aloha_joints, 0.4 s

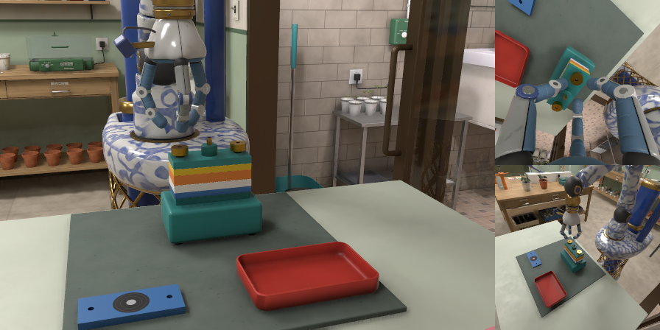R joints -3 10 -9 109 2 62 171, 453 -34 197, 0 1 -100, -100 -3 0, 35, tips 0 -26 146, 22 13 147, -22 13 147. Torso joints 544. Base. Camera 1204 -159 365, -91 29 -30, 30 95 1
[-0.047, 0.171, -0.151, 1.898, 0.036, 1.076, 2.993, 0.25, 0.000, -0.026, 0.146, 0.022, 0.013, 0.147, -0.022, 0.013, 0.147, 0.544, 0.000, 0.000, 0.000]

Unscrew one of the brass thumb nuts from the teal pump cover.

[-0.234, 0.190, -0.358, 1.928, 0.082, 1.030, 3.004, 0.25, 0.000, -0.026, 0.146, 0.022, 0.013, 0.147, -0.023, 0.013, 0.147, 0.544, 0.000, 0.000, 0.000]
